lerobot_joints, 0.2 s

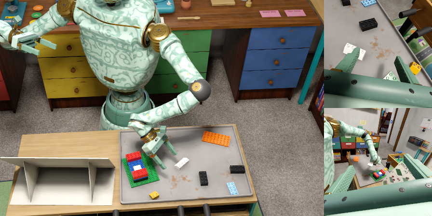R joints 56 42 -18 117 -78 80 -79, 415 -114 475, -7 99 -11, 91 11 39, 110. L joints 80 62 -107 112 86 -128 13, 406 456 96, 5 74 -67, 100 -7 0, 79. Torso joints 281. Base. Camera 1378 903 1490, -63 -31 -71, -47 88 2
{"right_j1.pos": 56.4, "right_j2.pos": 42.0, "right_j3.pos": -17.9, "right_j4.pos": 116.8, "right_j5.pos": -78.1, "right_j6.pos": 79.7, "right_j7.pos": -79.3, "right_grip.pos": 100, "left_j1.pos": 80.4, "left_j2.pos": 61.9, "left_j3.pos": -107.2, "left_j4.pos": 111.9, "left_j5.pos": 85.6, "left_j6.pos": -128.2, "left_j7.pos": 12.6, "left_grip.pos": 72, "t1.pos": 281.1, "forward.pos": 0.0, "left.pos": 0.0, "turn_left.pos": 0.0}

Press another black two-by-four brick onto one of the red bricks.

{"right_j1.pos": 56.4, "right_j2.pos": 42.0, "right_j3.pos": -17.9, "right_j4.pos": 116.8, "right_j5.pos": -78.1, "right_j6.pos": 79.7, "right_j7.pos": -79.2, "right_grip.pos": 100, "left_j1.pos": 79.6, "left_j2.pos": 65.6, "left_j3.pos": -105.7, "left_j4.pos": 105.7, "left_j5.pos": 85.6, "left_j6.pos": -124.0, "left_j7.pos": 9.2, "left_grip.pos": 72, "t1.pos": 281.0, "forward.pos": -0.1, "left.pos": 0.0, "turn_left.pos": 0.0}
